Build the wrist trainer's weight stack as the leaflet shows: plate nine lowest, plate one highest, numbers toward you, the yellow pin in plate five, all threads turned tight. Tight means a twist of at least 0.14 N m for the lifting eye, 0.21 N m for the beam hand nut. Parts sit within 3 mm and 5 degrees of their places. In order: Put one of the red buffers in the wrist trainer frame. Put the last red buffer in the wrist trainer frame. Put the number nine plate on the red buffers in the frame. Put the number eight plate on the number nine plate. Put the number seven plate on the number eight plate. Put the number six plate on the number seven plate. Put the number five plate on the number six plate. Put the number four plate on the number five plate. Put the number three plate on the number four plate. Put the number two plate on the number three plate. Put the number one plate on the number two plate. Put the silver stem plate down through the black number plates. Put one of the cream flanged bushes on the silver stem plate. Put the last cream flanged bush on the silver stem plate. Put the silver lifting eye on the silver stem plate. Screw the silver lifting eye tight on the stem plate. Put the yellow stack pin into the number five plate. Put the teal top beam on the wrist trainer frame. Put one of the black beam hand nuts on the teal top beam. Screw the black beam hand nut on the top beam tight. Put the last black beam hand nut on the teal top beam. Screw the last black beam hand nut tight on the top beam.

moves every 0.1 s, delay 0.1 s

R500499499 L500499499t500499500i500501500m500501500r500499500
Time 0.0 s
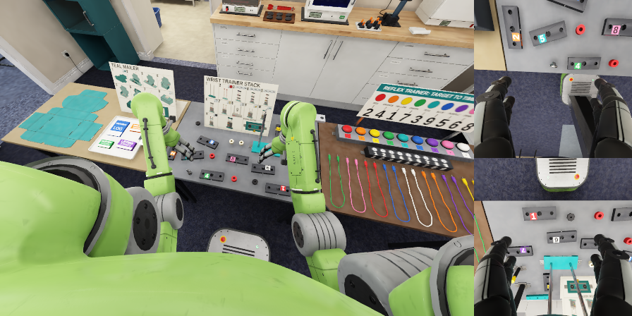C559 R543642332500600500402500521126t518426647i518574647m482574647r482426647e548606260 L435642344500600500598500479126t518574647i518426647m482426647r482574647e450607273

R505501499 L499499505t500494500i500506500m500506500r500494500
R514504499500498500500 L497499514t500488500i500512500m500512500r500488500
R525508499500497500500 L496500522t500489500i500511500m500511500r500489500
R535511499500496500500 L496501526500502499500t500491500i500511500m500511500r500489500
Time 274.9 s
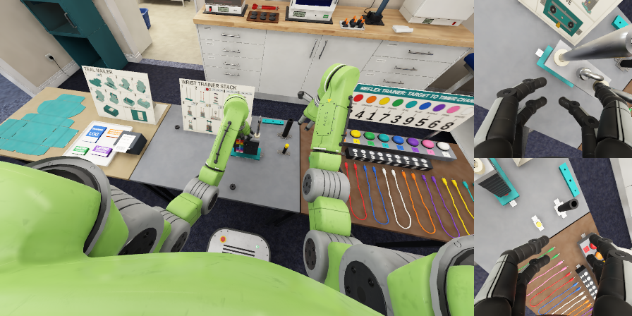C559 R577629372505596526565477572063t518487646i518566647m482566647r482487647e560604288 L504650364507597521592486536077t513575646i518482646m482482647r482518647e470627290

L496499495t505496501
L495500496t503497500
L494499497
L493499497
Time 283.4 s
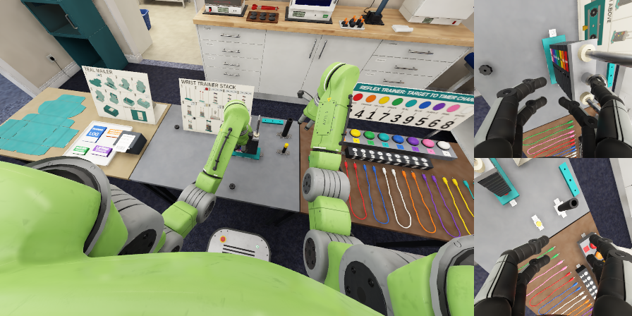C559 R577628372505596526565477572063t518487646i518566647m482566647r482487647e559603289 L508650360514596524544472586069t519567649i518482646m482482647r482518647e466625285

L479495513503523509500t508520488
L481494513503523509500t506521488
L484493513503522509500t504523487
L486493511503520508500t502521489
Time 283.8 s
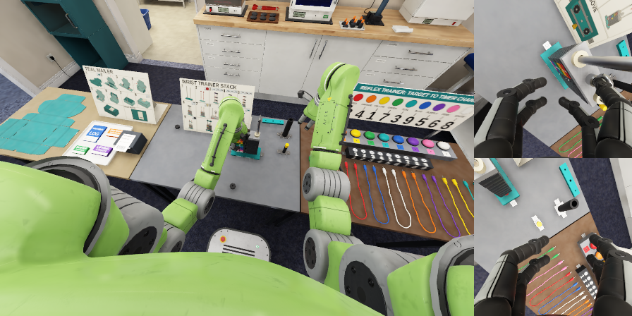C559 R577628372505596526565477572063t518487646i518566647m482566647r482487647e560603289 L502651363510597521577479561074t521573645i518482646m482482647r482518647e467625288

L490493509503516505500t500516492
L495493506503511503500t498509496
L499493503503505501500t497503500
L501494501t496496503
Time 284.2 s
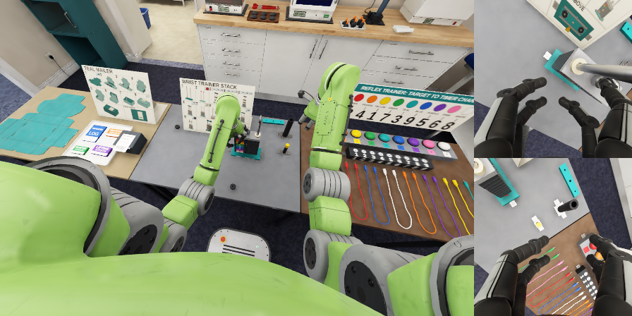C559 R578628372505596526565477572063t518487646i518566647m482566647r482487647e561603288 L497650365506598520591486538080t519579643i518482646m482482647r482518647e467625289

Lt497494504
Lt499493504
Lt502496502
Lt503498499
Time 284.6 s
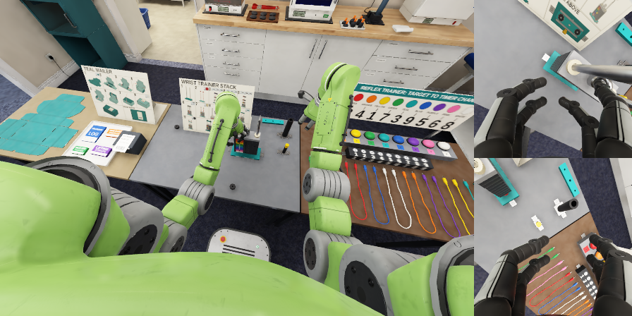C559 R577628372505596526565477572063t518487646i518566647m482566647r482487647e560603288 L497649366506597522592486537074t515572648i518482646m482482647r482518647e467625289

L499500500t502500498
L499501502500501500500t502503497
L499501504500502500500t502508496
L500500505t503512495
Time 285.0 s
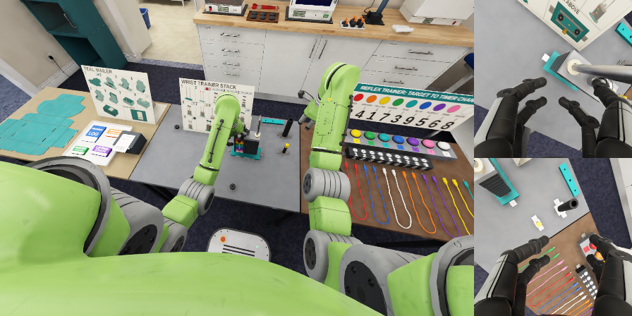C559 R577628372505596526565477572063t518487646i518566647m482566647r482487647e560603288 L497649366507597522592485536072t517570647i518482646m482482647r482518647e467625289

L502500506t504513495
L503499507t505509497
L505499507t504507498
L506500505t502505499
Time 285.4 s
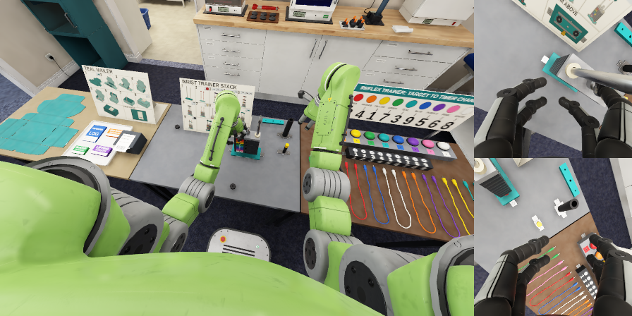C559 R578628372505596526565477572063t518487646i518566647m482566647r482487647e561603289 L497649368507597522593486535076t520575645i518482646m482482647r482518647e468624292

L506500504t498502500
L505499502t494498501
L504499501t491494502
L505499501t491492502
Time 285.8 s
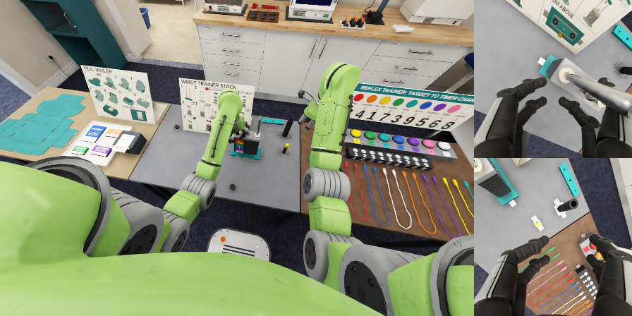C559 R577628371505596526565477572063t518487646i518566647m482566647r482487647e560603288 L499649370507597521592486536080t520578645i518482646m482482647r482518647e468624293

L505499501t493491502
L505500500t498493501
L505501498t504497500
L504501495t509502499
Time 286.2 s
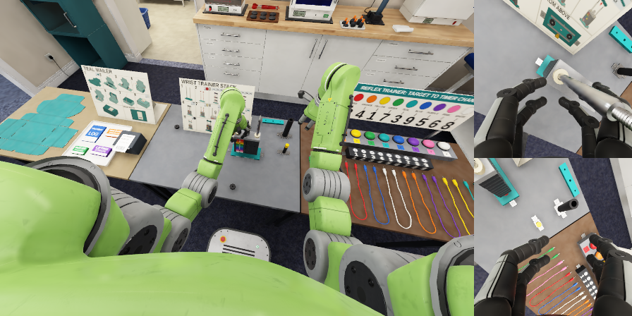C559 R577628371505596526565477572063t518487646i518566647m482566647r482487647e560603288 L502649371507597522592485536071t513569646i518482646m482482647r482518647e470623294

L502501493t511508497
L501501493t511507497
L502500493t507504499
L502499494t497499501
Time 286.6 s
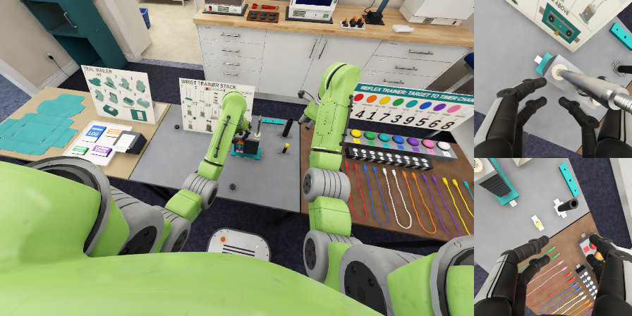C559 R577628371505596526565477572063t518487646i518566647m482566647r482487647e560603288 L502650369507597522592485536077t525575644i518482646m482482647r482518647e470624293

L502499494t492496502
L501500493t489494502
L501501492t489492503
L501501493t489491503
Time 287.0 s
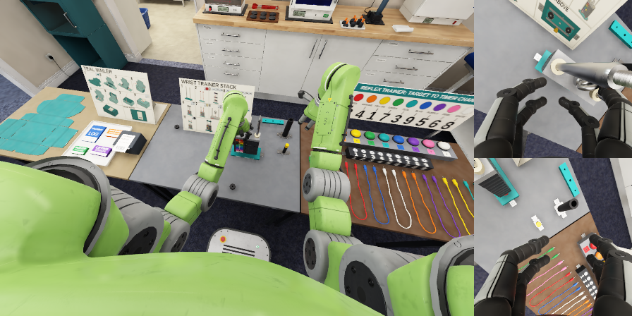C559 R577628371505596526565477572063t518487646i518566647m482566647r482487647e560603288 L504650367507597522592485536078t520576644i518482646m482482647r482518647e470624291

L500499495t492493503
L500499497t502500500
Lt507502499
Lt508503499
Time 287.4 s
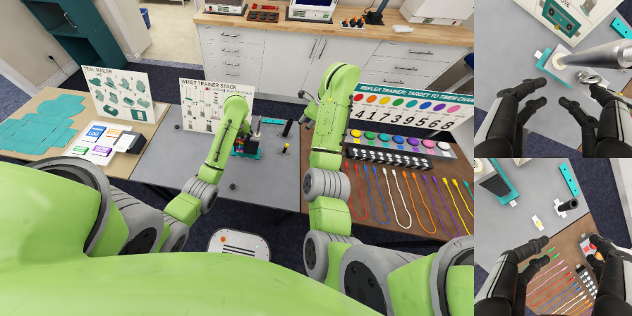C559 R577628372505596526565477572063t518487646i518566647m482566647r482487647e560603288 L504650366507597522592485535070t510568648i518482646m482482647r482518647e470624290

hold
L499499498
L499498496
L499498494
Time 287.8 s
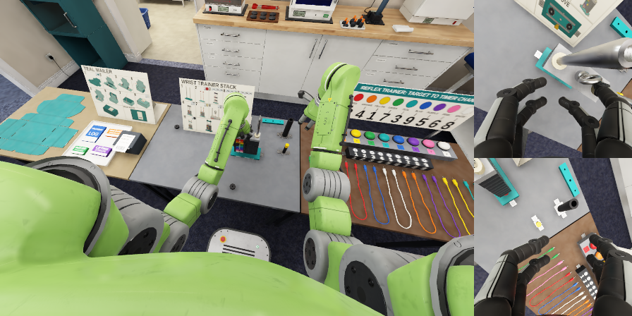C559 R577628372505596526565477572063t518487646i518566647m482566647r482487647e560603288 L504650365507597522592486535073t518571647i518482646m482482647r482518647e469624290

L499498493
L497498494
L496499495
L495500495
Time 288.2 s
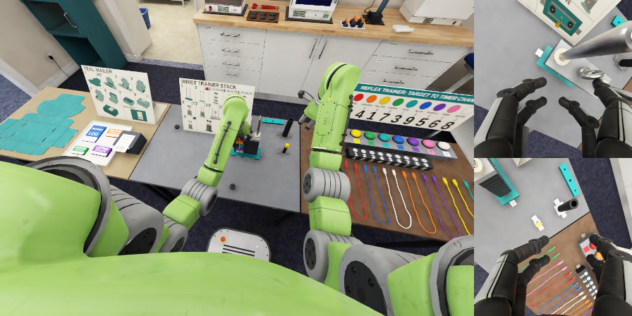C559 R577628372505596526565477572063t518487646i518566647m482566647r482487647e560603288 L504649363507597522592485535073t518571647i518482646m482482647r482518647e469625289

L494499496
L494499497
L494499498
L494499498
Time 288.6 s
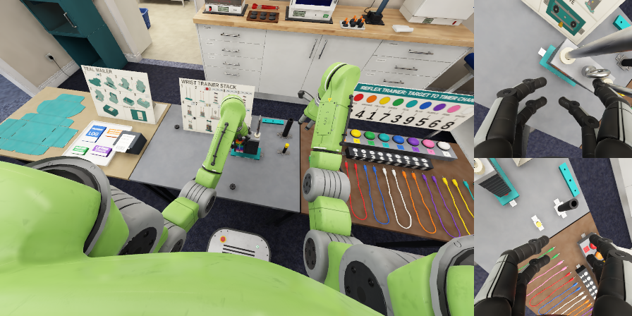C559 R577628372505596526565477572063t518487646i518566647m482566647r482487647e560603288 L501649362507597522592485535073t518571647i518482646m482482647r482518647e467625287

L493499499
L493500500
L494500501
L495500502t500501499
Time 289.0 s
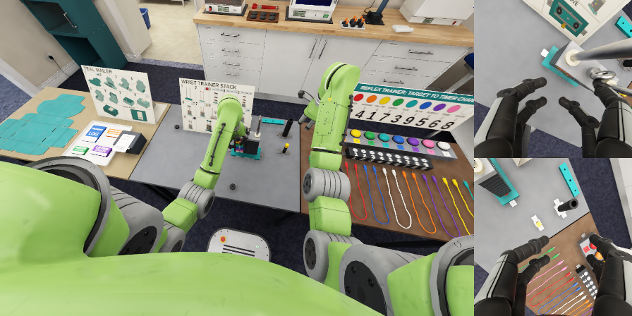C559 R577628372505596526565477572063t518487646i518566647m482566647r482487647e560603288 L499649362507597522592485535073t518571647i518482646m482482647r482518647e467625287

L495499503t501503499
L495499504t502505498
L495499506t503506498
L497499507500499500500t504505498
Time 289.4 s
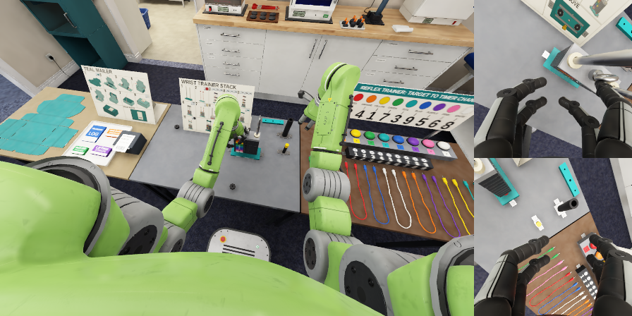C559 R577628372505596526565477572063t518487646i518566647m482566647r482487647e560603288 L497650364507597521593486535077t518575645i518482646m482482647r482518647e466625288

L499498507t504504499
L501498506t503503500
L501498506t501501500
L502498507t500501499
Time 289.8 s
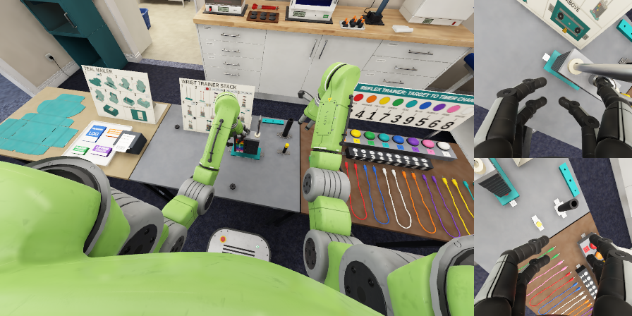C559 R577628372505596526565477572063t518487646i518566647m482566647r482487647e560603288 L497650366507598521593486535077t520576646i518482646m482482647r482518647e467625290

L503498507t499502498
L503499507t500504496
L504499508t501507495
L500500500500500500500t504511494
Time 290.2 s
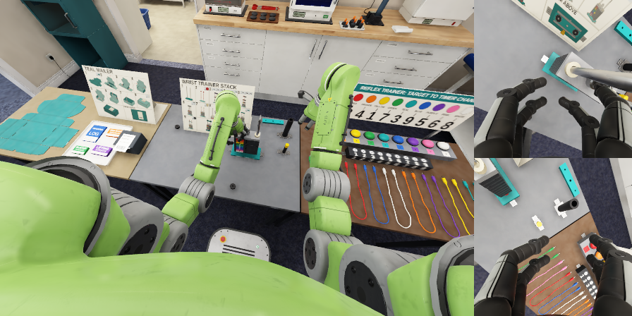C559 R578628372505596526565477572063t518487646i518566647m482566647r482487647e561603289 L498650368507597521593486534073t516571647i518482646m482482647r482518647e468624292

L500499499500498500500t508515493
Lt510513494
L502497502t511507497
L502496503500498500500t511502500
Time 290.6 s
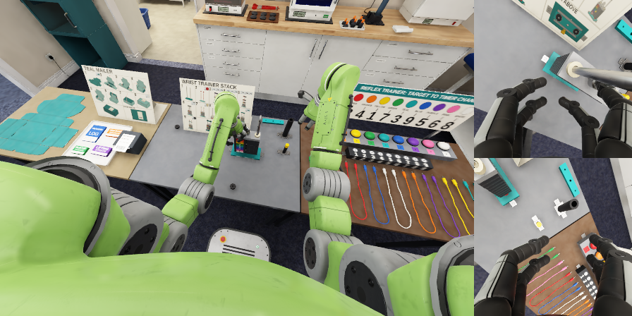C559 R578628372505596526565477572063t518487646i518566647m482566647r482487647e561603289 L497650367508597521593486533076t518575644i518482646m482482647r482518647e467625290

Lt508499501
L500497506500496500500t505500501
L497495509501493500500t501504499
L495493512501492501500t498508497
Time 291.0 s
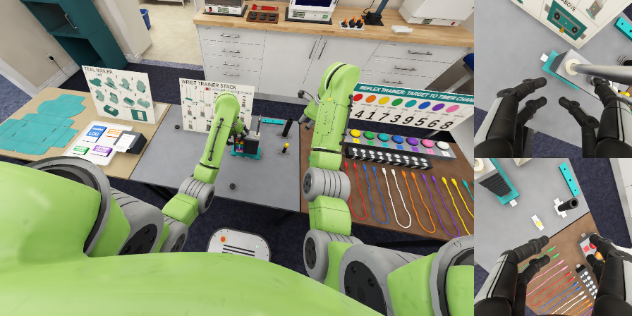C559 R577628372505596526565477572063t518487646i518566647m482566647r482487647e560603290 L497650368508598521594486532073t522571647i518482646m482482647r482518647e467625292

L495484511500492500500t497511494
L497474509t501513492
L500470506501492498500t507512492
L503474503502489496500t511514491
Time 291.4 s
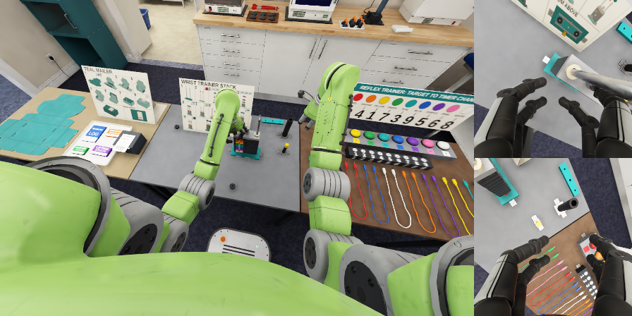C559 R577628372505596526565477572063t518487646i518566647m482566647r482487647e560603289 L496647369505598519593489535073t511571647i518482646m482482647r482518647e467622294

L509489497501485494500t511510494
L515497494500481494500t502493504
L520499492499476492500t497488507
L524499491498471490500t495489506
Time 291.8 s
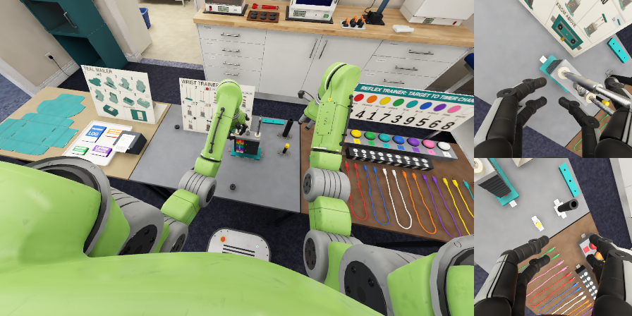C559 R577628371505596526565477572063t518487646i518566647m482566647r482487647e560603288 L500641369507597522584483551084t524583640i518482646m482482647r482518647e469618293

L526500490498469490500t497494503
L527500490498468490500
L527500490499468489500
L527500490499468489500
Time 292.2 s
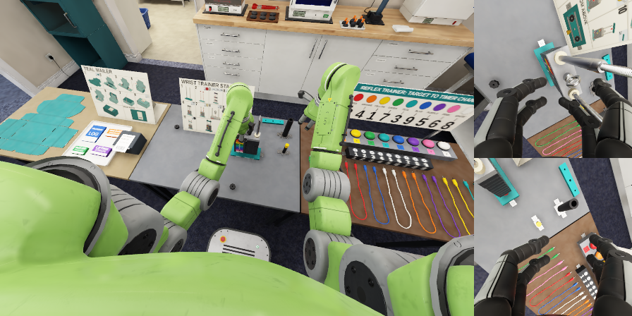C559 R577628372505596526565477572063t518487646i518566647m482566647r482487647e560603288 L510641365511597523552475582073t519571646i518482646m482482647r482518647e472617291

L526500490498470489500
L523500491498473490500
L518500493499478492500
L514501495499484494500
